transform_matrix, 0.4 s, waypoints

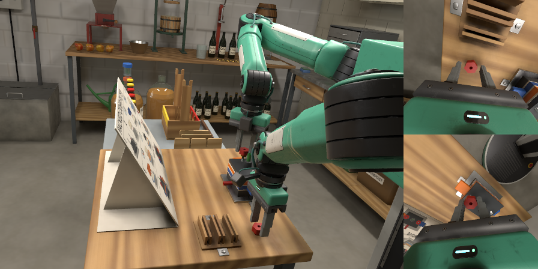R 399 -212 114, 0 0 -100, -81 59 0, 30. L 417 34 29, 1 2 -100, 14 -99 -2, 46. Camera 708 642 529, -18 -90 -39, -98 15 10
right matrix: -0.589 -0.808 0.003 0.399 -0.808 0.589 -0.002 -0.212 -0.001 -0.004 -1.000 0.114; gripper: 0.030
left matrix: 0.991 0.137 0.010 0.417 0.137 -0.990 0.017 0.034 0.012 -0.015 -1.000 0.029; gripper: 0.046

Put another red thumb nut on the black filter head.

right matrix: -0.589 -0.808 -0.005 0.399 -0.808 0.589 -0.004 -0.213 0.006 0.002 -1.000 0.103; gripper: 0.000
left matrix: 0.991 0.137 0.008 0.416 0.137 -0.990 0.017 0.033 0.011 -0.016 -1.000 0.021; gripper: 0.001
